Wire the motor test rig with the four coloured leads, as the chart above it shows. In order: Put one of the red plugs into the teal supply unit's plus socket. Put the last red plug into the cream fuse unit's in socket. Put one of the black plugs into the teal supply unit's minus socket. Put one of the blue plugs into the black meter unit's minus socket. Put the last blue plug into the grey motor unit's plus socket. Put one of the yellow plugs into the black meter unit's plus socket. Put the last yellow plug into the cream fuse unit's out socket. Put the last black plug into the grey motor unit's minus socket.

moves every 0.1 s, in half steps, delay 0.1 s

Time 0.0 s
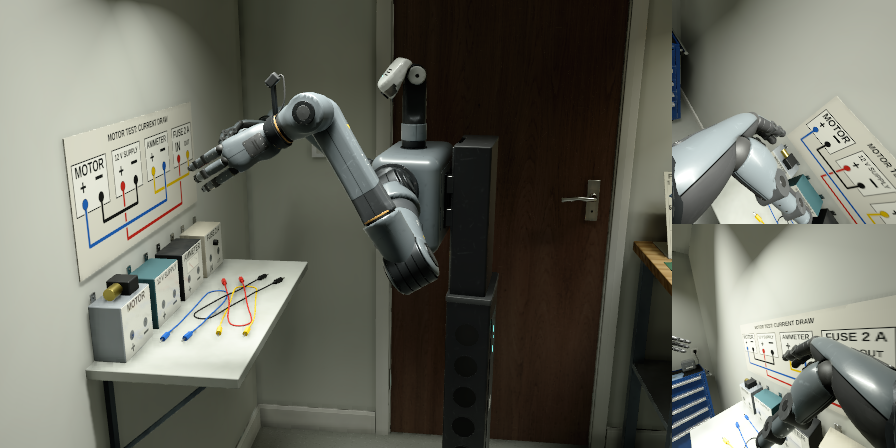C515 R435579731499556417411461475096t517487622i529606624m506607625r482607621e523615810 L443561589446539575567466566096t517513622i529394624m506393625r482393621e536611572

hold
R500496500 L500496500
R500490500e500490500 L500488500e500490500
R500478500e502478500 L500478500e502478500
R500468500e502466500 L502468500e502468500
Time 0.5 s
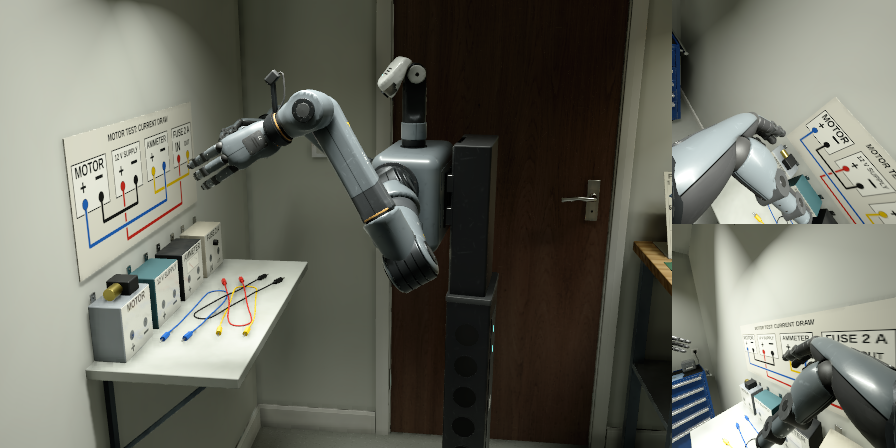C515 R434577731499556417411461475096t517487622i529606624m506607625r482607621e522614810 L442559589446539575567466566096t517513622i529394624m506393625r482393621e536610572

R502458500e500460500 L502460500e500460500
R502450500e498454500 L500450500e496452498
R500448500e496454500 L500448500e494450498
R500454502e498456500 L500454500e496456500
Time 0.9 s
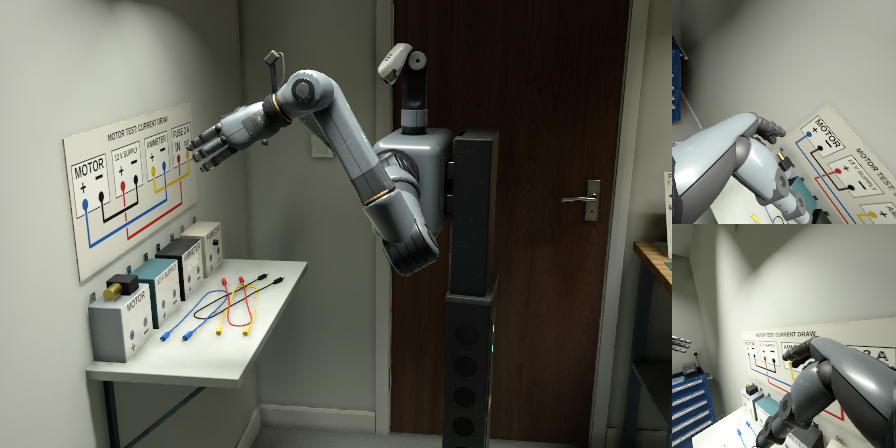C515 R435568731499556417411461475096t517487622i529606624m506607625r482607621e522605810 L443550589446539575567466566096t517513622i529394624m506393625r482393621e536601572

R500458500e500458500 L500458502e500458500
R500458500e500458500 L500458502e502458500
R500456500e500458500 L502456500e500458500
R500456500e500458500 L502456500e500458500
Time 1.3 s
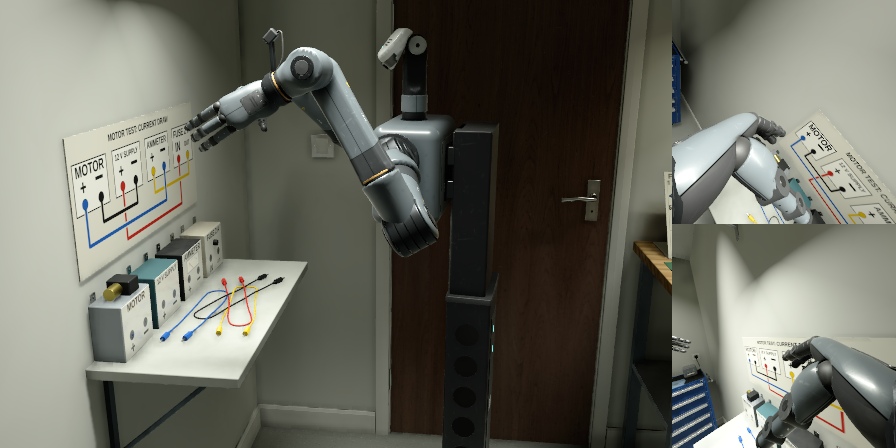C515 R435558731499556417411461475096t517487622i529606624m506607625r482607621e522596810 L442540589446539575567466566096t517513622i529394624m506393625r482393621e536592571

R500460500e502460500 L500460500e502460500
R500460500e502458500 L500460500e500460500
R500458500e500458500 L500458500e500458500
R502456500e500458500 L500458500e500458500
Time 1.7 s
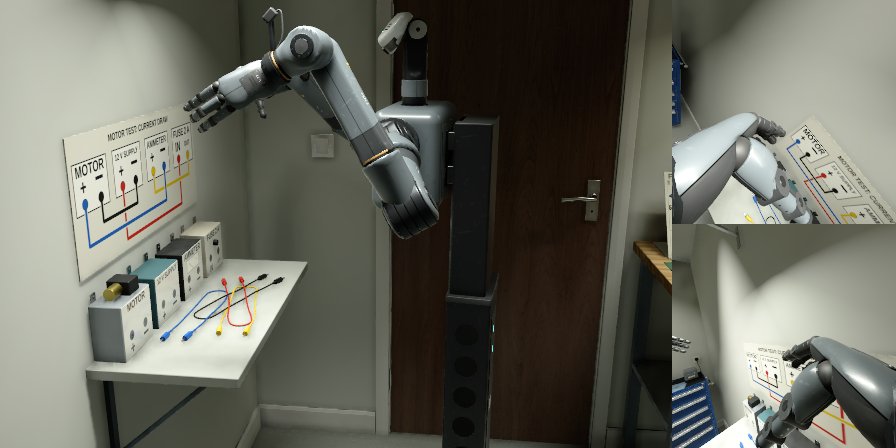C515 R434549731499556417411461475096t517487622i529606624m506607625r482607621e522587810 L443531589446539575567466566096t517513622i529394624m506393625r482393621e535583572

R502458500e500458500 L500458500e500458500
R500460500e502458500 L500460500e502460500
R500458500e500456500 L500456500e500456500
R500458500e500458500 L500458500e500458500
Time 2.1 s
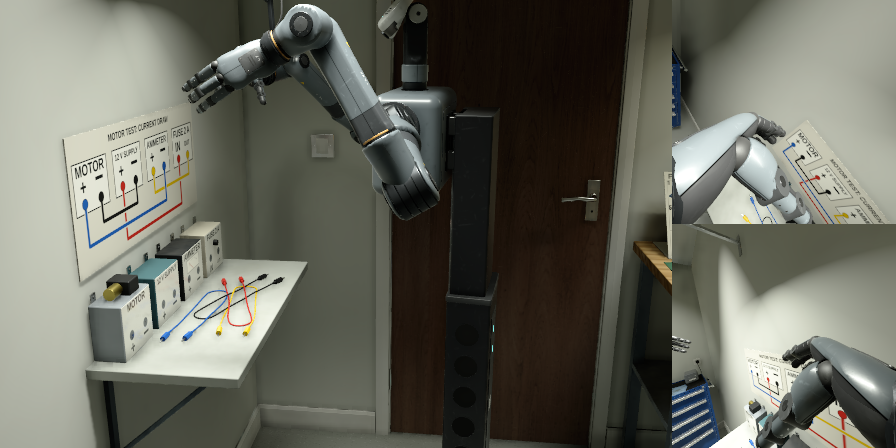C515 R435540731499556417411461475096t517487622i529606624m506607625r482607621e522577810 L443522589446539575567466566096t517513622i529394624m506393625r482393621e536574572

R500460500e500460500 L500460500e500460500
R500462500e500462500 L500462500e502462500
R500464500e502462500 L500464500e502464500
R500470500e504466500 L502470500e506468502
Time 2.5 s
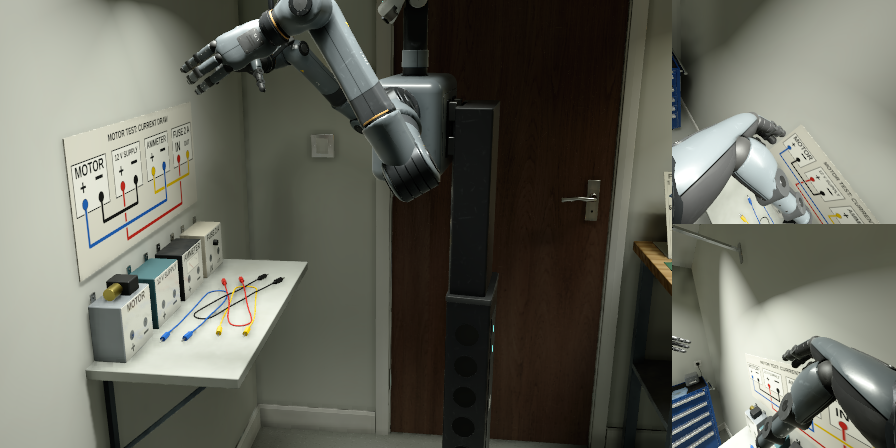C515 R435531731499556417411461475096t517487622i529606624m506607625r482607621e522569810 L442514589446539575567466566096t517513622i529394624m506393625r482393621e536565572

R500482500e504478500 L502482500e506480502
hold
L500498500
hold
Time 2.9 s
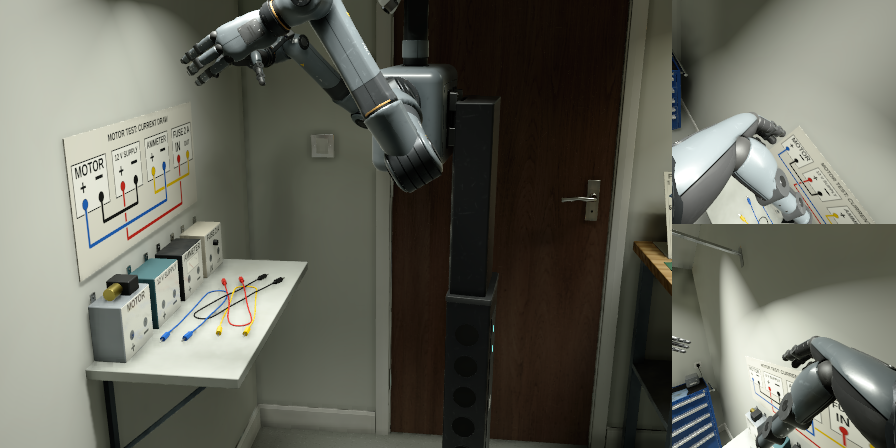C515 R435528731499556417411461475096t517487622i529606623m506607625r482607621e523564810 L443511589446539575567466566096t517513622i529394624m506393625r482393621e537560572

hold
hold
hold
Lm500508500r500502501
Lm500530495r502525501
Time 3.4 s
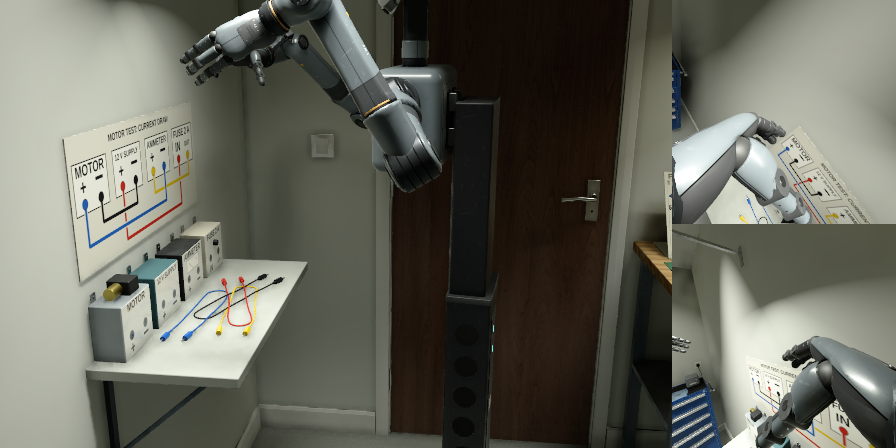C515 R434528731499556417411461475096t517487622i529606623m506607625r482607621e523564810 L443510589446539575567466566096t517513622i529394624m506393625r482393621e536560572

Lm500553475r505554485
Li500501500m500552454r505560459
Lm500531457r502540447
hold
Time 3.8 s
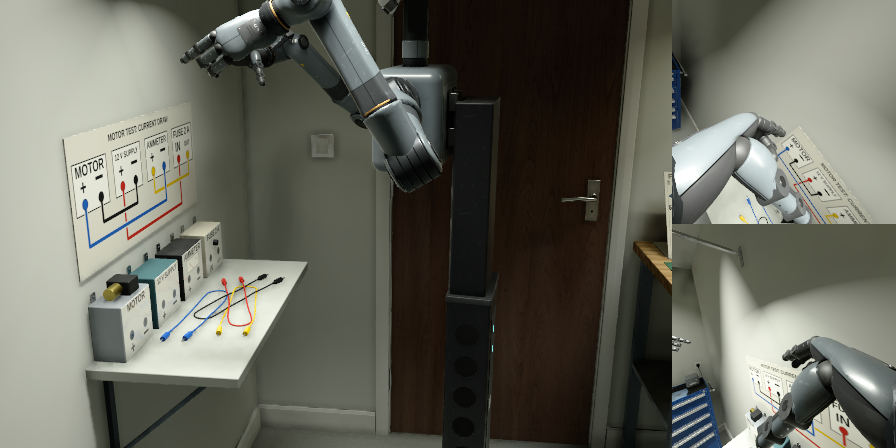C515 R434528731499556417411461475096t517487622i529606623m506607625r482607621e523564810 L443510589446539575567466566076t517513622i529394624m506446601r486446606e536560572

Lr500502483
Lr500500495
hold
Rm500492500r500498500
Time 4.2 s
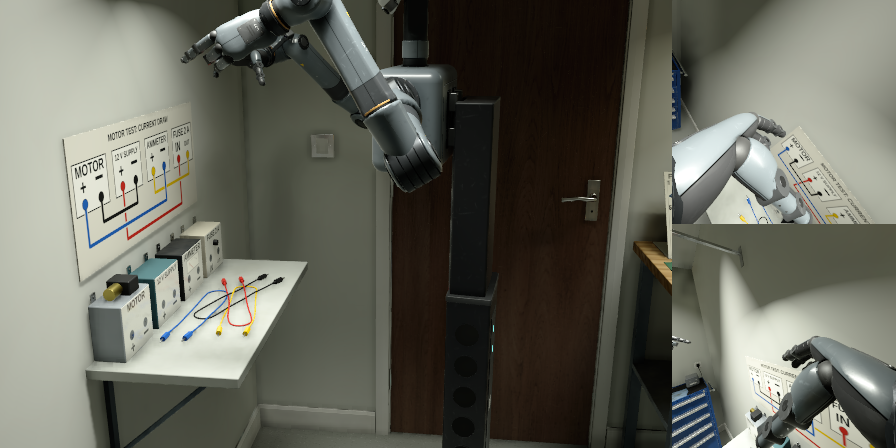C515 R435528731499556417411461475096t517487622i529606623m506607625r482607621e523564810 L443510589446539575567466566071t517513622i529395624m506456575r487460567e536560572

Rm500470495r502475501
Rm500447475r505446485
Ri500499500m500448454r505441460
Rm500469457r502461446
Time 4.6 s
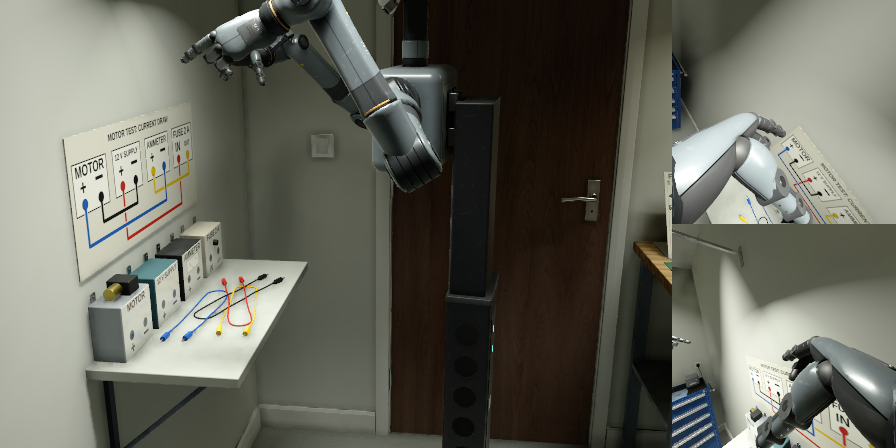C515 R434528731499556417411461475081t517487622i529606624m506563611r486566615e523564810 L443510589446539575567466566071t517513622i529395624m506456575r487460567e536560572

Rr501485464
Rr500497486
Rr500500495
R502502502500502500500t500503501i499492501 Lt500497501i499508501
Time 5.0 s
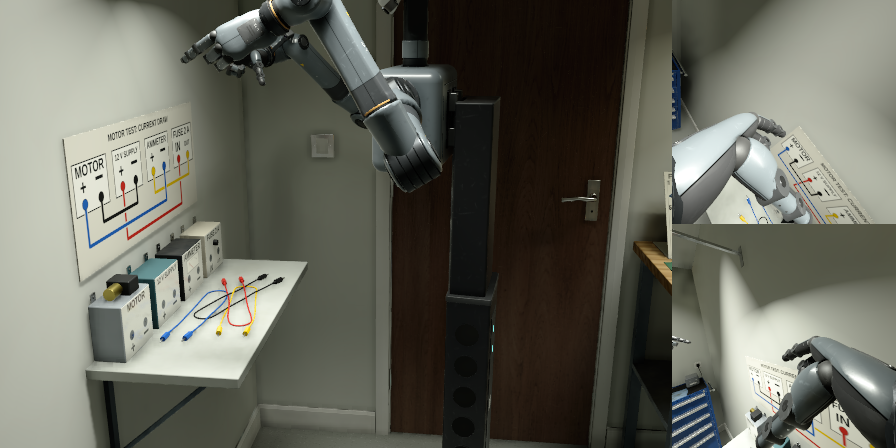C515 R434528731499556417411461475071t517487622i529605624m506544575r487539570e523564810 L443510589446539575567466566071t517513622i529395624m506456575r487460567e536560572

R507514511500508498500t500508502i499486502 L500498500t500492502i499514502
R514530521498516494500t500511502i499484498 L500496500t500488502i499516498
R520546532497524490500t500511501i499487493 Lt500489501i499513493
R525558540497530490500t500510498i499488487 Lt500490498i499512487
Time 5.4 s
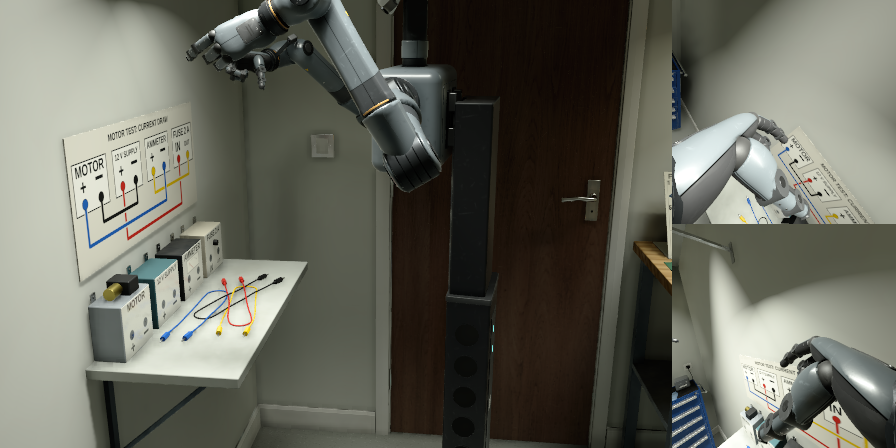C515 R436533734494556417408464483054t517496624i527589624m506544575r487540567e527565812 L442510589446539575567466566053t517503624i527411624m506456575r487460567e536560572

R527562544497532488500t500510493i499489487 Lt500490492i499511487
R527564542497532488500t500511487i499490491 Lt500489487i499510491
R525564540499532488500t500511486i499490496 Lt500489486i499510496
R525566540499532486500t500510490i499494499 Lt500490490i499506499
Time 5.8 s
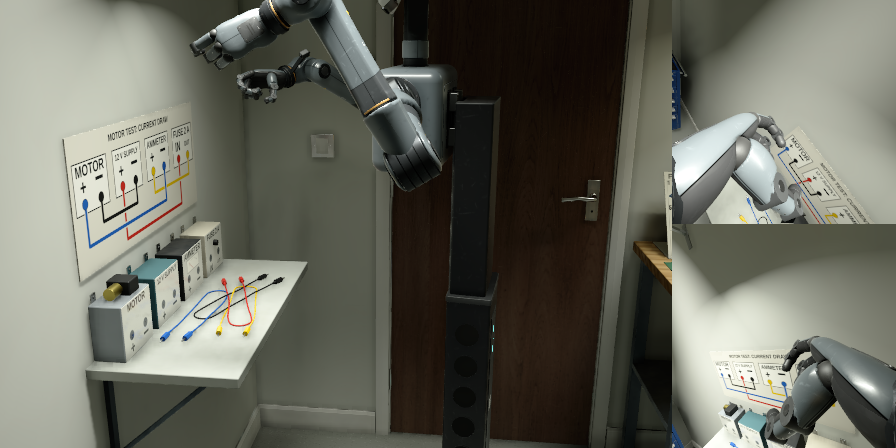C515 R441546744478555419404472506032t517511615i526574609m506544575r487540567e546568817 L443510589446539575567466566032t517489615i526426609m506456575r487460567e536560572

R525566542497534488500t500510495i500495500 Lt500490495i499505500
R525564542497534488500t500510498i500495500 Lt500490498i500505500
R525564542497534488500t500504499 Lt500496500
R523560542497532488500t500502500e559516484
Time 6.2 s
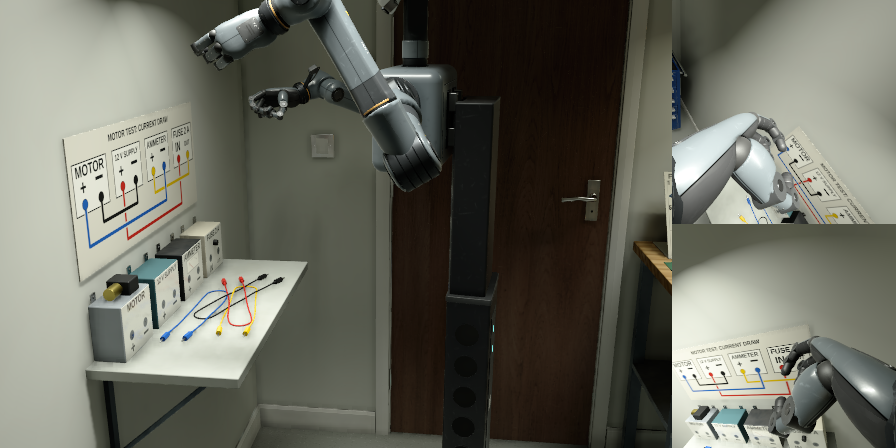C515 R446560753464557426407482531016t517523608i526567609m506544575r487540567e562572816 L443510589446539575567466566016t517477607i526433609m506456575r487460567e536560572

R518550533499526490500t500501500e557432518 Lt500499500
R512538523501520492500t500503500e543380537 Lt500498500
R513534517499516492500t500500499e526402524 Lt500497500
R513536519497516492500t500503499i500497499m500500498r500500499e521446508 Lt500499499i500502499
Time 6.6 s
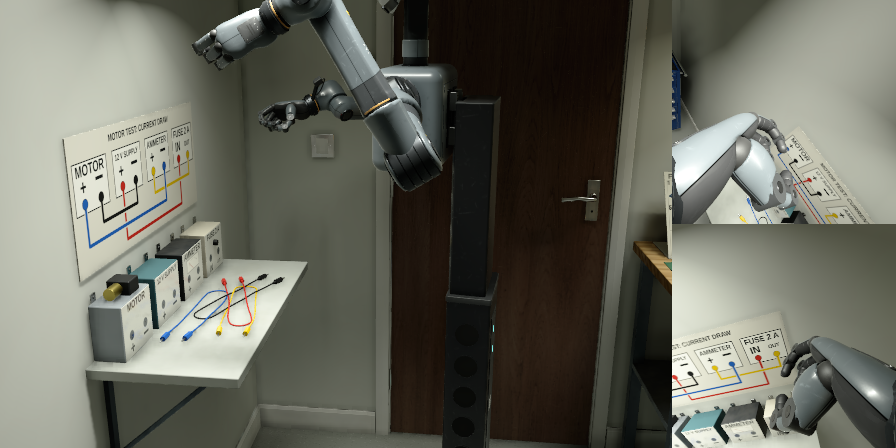C515 R450570760455559433413488548013t517525608i526565609m506544575r487540567e574562818 L443510589446539575567466566014t517475608i526435609m506456575r487460567e536560572

R516546527497522492500t500501500i500499500m500500499e524470500 Lt500498500i500499500
R521558538497530490500t501504500i500496499m500500498r500500498e528484496 Li500499500
R525562542497534488500t500501501i500502501m500500501r500500501e529504492
R525562544497534488500r500500501e525528486 L502498502
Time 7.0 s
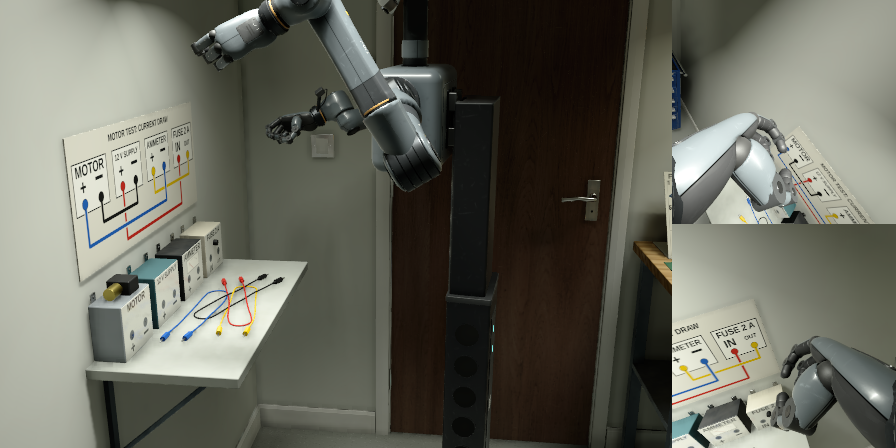C515 R454581767448561440423495563010t518527607i525563608m506544574r487540566e579554818 L442510589446539575567466566012t517473608i526434609m506456575r487460567e536560572

R525564542497534488500e525538484
R523564542499534486500i500501500e519542483
R523564542499534486500e515540483
R523564542497534488500e513540481
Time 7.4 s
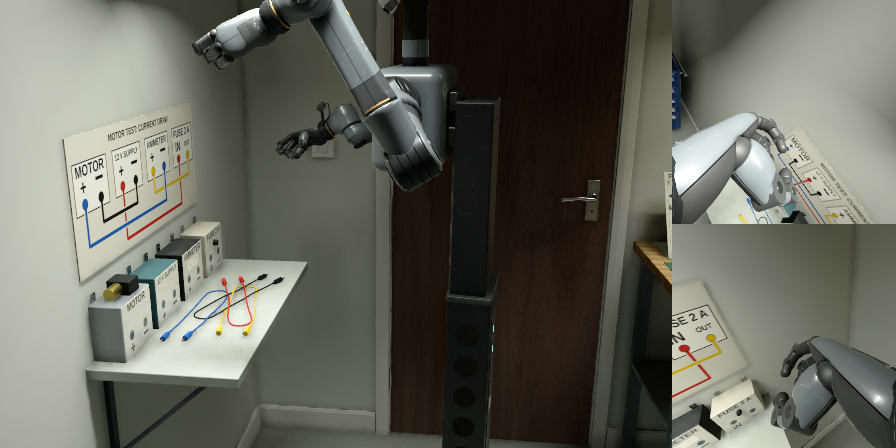C515 R459595777440565454441503581011t518527608i526565609m506544575r487540567e584561815 L443510589446539575567466566012t517473608i526434609m506456575r487460567e536560572

R523566542497534488500e509540481
R523564540497534488500e505538482
R523564542497534486500
R521564542499534486500
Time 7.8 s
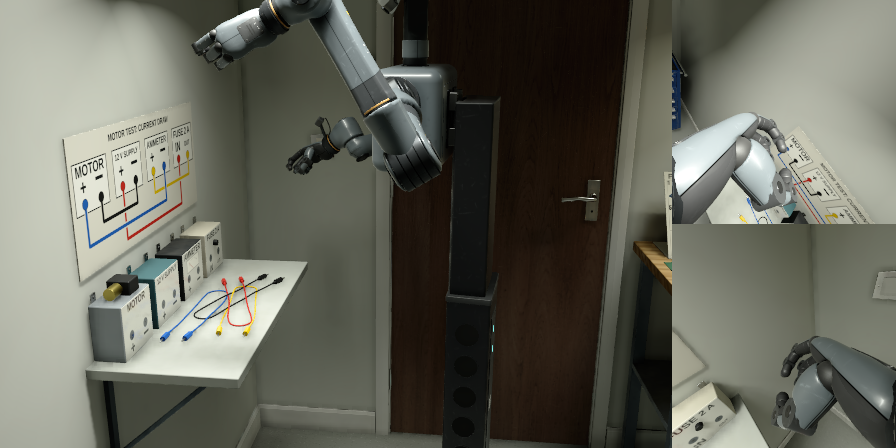C515 R464609786436570468464510593011t518527608i526565609m506544575r487540567e587569811 L443510589446539575567466566012t517473608i526434609m506456575r487460567e536560572

R519558538499530488500
R518552533499526490500
R514542527499522492500e495520490
R511530519498518494500e492514495
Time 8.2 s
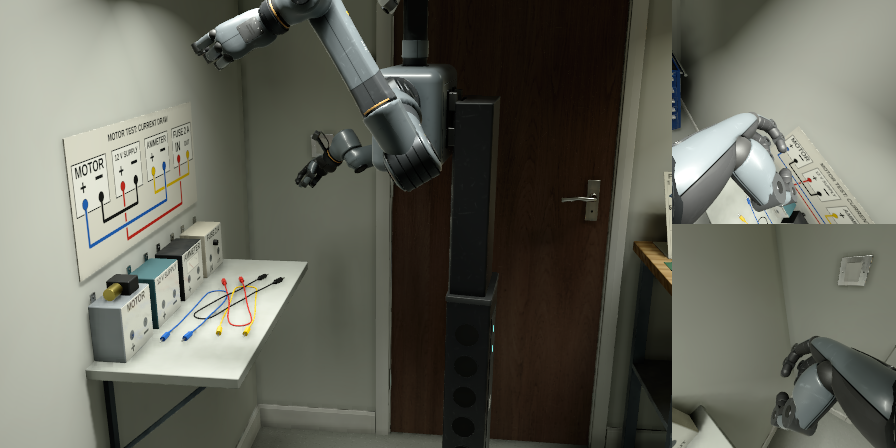C515 R468622794437575480485513598011t518527608i526565609m506544575r487540567e587577807 L443510589446539575567466566012t517473608i526434609m506456575r487460567e536560572

R505516510e496508498
R502506504
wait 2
L500502500
L496508498
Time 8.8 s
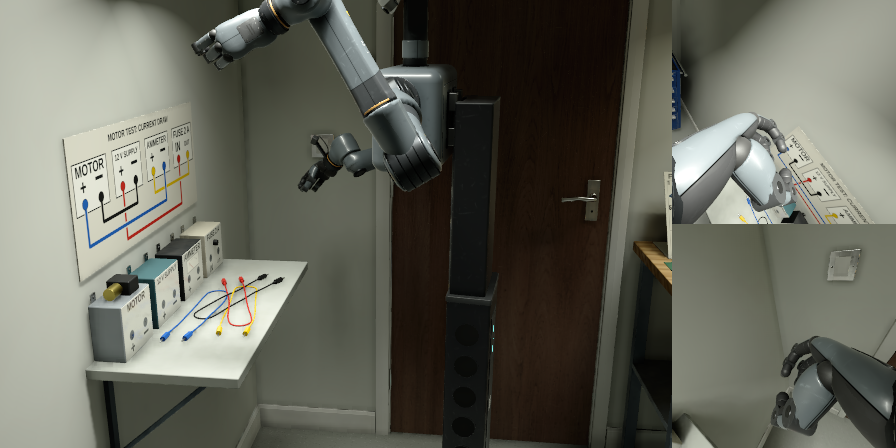C515 R469625796437576484491514599011t518527608i526565609m506544575r487540567e586578806 L443510589446539575567466566012t517473608i526434609m506456575r487460567e536560572

L490518493502498498500
L483532491504496496500e496518506
L477546490506496494500e495526508
L469562490509496493500e493536512
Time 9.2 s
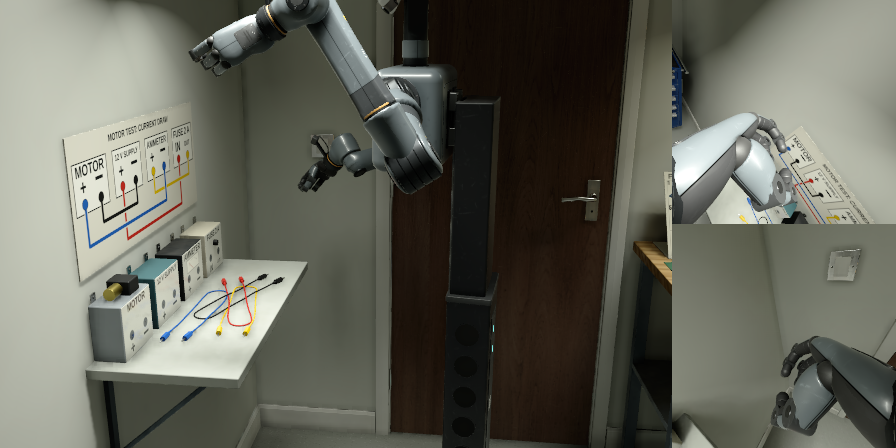C515 R469625796437576484491514599011t518527608i526565609m506544575r487540567e586578806 L441514588445538574565464567012t517473608i526434609m506456575r487460567e536562572

L463576491509496491500e493540514
L460590499509496489500e491546517
L455602509509496487500e490552521
L452610522511498487500e486556527
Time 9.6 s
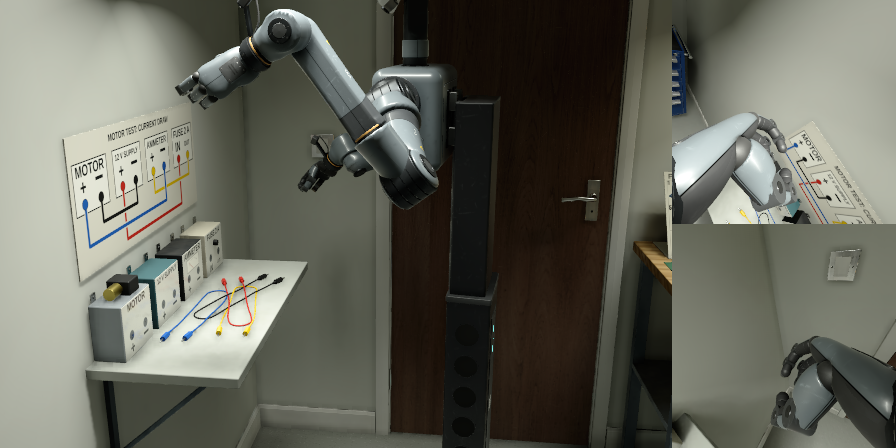C515 R469625796437576484491514599011t518527608i526565609m506544575r487540567e586578806 L433530587446537576561455565012t517473608i526434609m506456575r487460567e535570575

L449616540511502489500e483560533
L449620558511504489500e481564539
L450624574511504489500e481564545
L457634569501500486500e488560549
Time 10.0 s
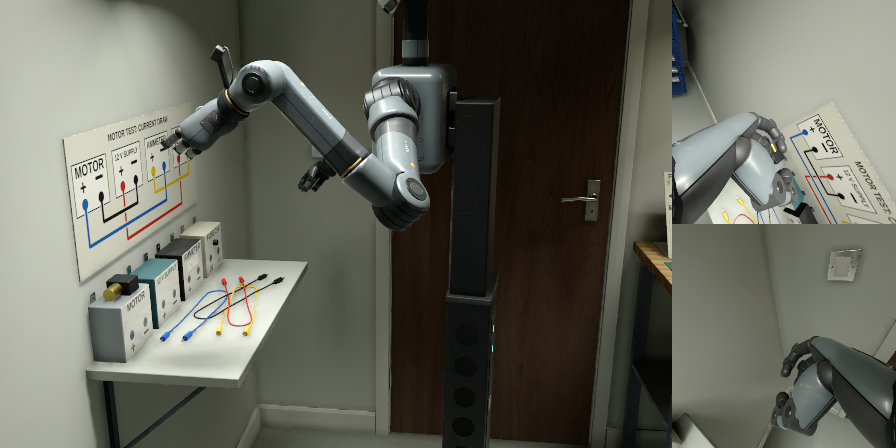C515 R469625796437576484491514599011t518527608i526565609m506544575r487540567e586578806 L423555595450535579557445561012t517473608i526434609m506456575r487460567e531583582

L469646544487494485500e502552548
L482650529477490486500e517546545
L494642530471490488500e523542546
L503630540469494490500e522540550
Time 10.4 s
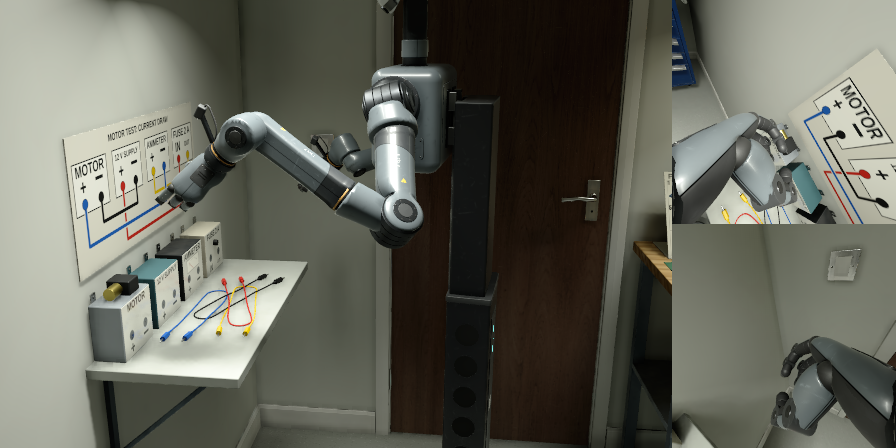C515 R469625796437576484491514599011t518527608i526565609m506544575r487540567e586578806 L416586607452545575550443566012t517473608i526434609m506456575r487460567e531595593

L510616555471498492500e524536550
L513598565470502494500e524532550
L516580573472504498500e522528552
L518564580474508502500e522526550
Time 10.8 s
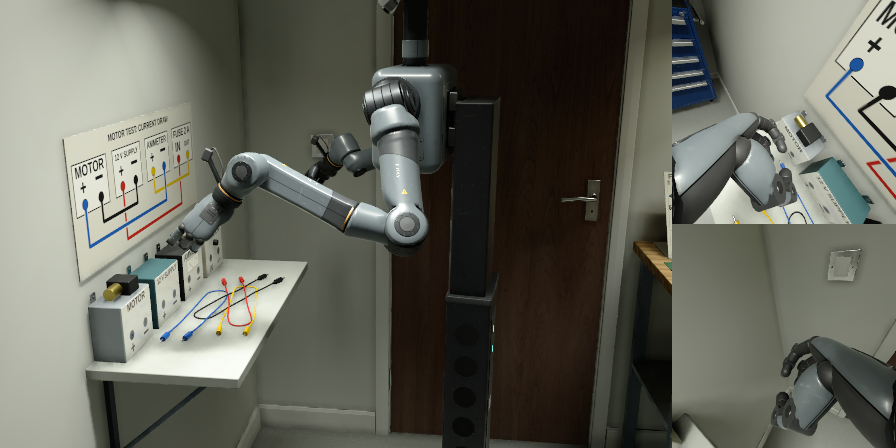C515 R469625796437576484491514599011t518527608i526565609m506544575r487540567e586578806 L418612618455564563546456577012t517473608i526434609m506456575r487460567e536603603

L518548580476510504500e520522548
L518532578478510504500e519518546
L518522576481510507500e517514541
L517512571485510507500e515512535
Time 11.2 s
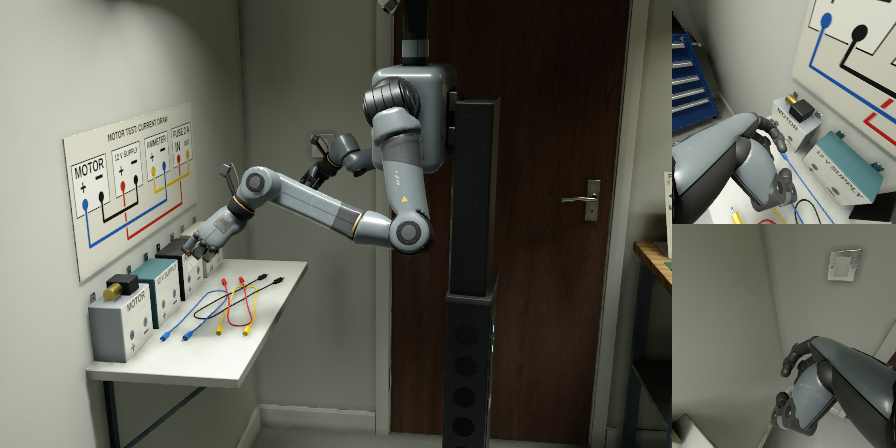C515 R469625796437576484491514599011t518527608i526565609m506544575r487540567e586578806 L422624635458574553552472581012t517473608i526434609m506456575r487460567e541608614

L515506563487510507500e512510531
L512500553489508507500e510506527
L509498541494506506500e508504521
L506498529496504504500e505502514
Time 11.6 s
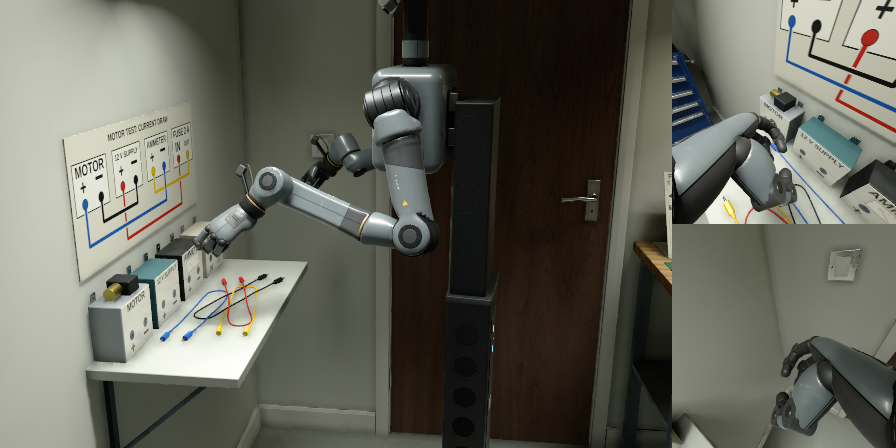C515 R469625796437576484491514599011t518527608i526565609m506544575r487540567e586578807 L425625649457576548559484579012t517473608i526434609m506456575r487460567e544610621

L505498516
hold
L500500500
hold
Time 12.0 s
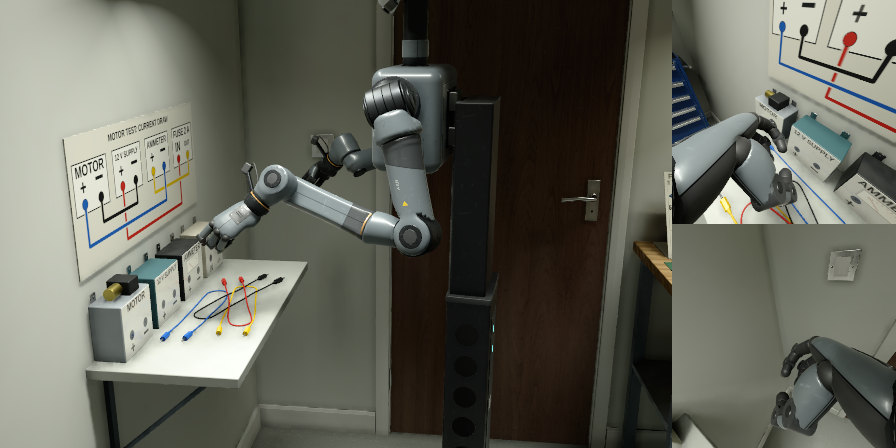C515 R469625796437576484491514599011t518527608i526565609m506544575r487540567e586578806 L426625653457577547561486578012t517473608i526434609m506456575r487460567e544610623

L500500500500502500500
L500500500 B500500499
B497500491
B491500476
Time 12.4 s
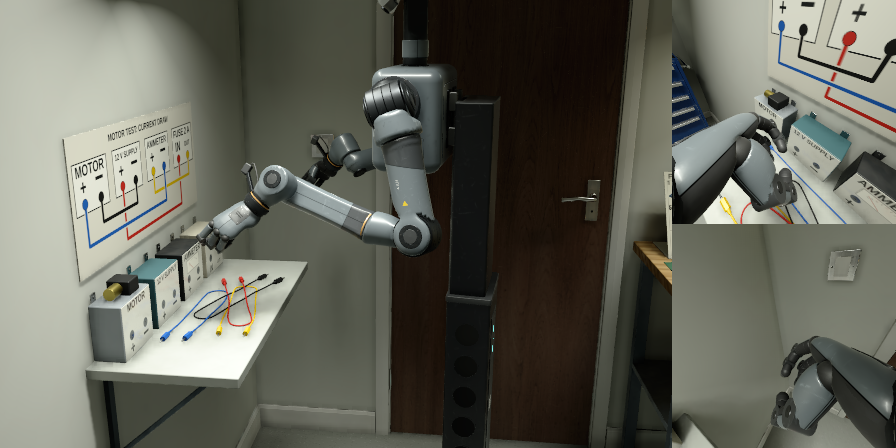C515 R469625796437576484491514599011t518527608i526565609m506544575r487540567e586578806 L426625653457577548562486578012t517473608i526434609m506456575r487460567e544610622

R504500500 L502498502 B485501457
R510498500500502500500 L506496502 B481501442
B478501434
L504498502 B476502432
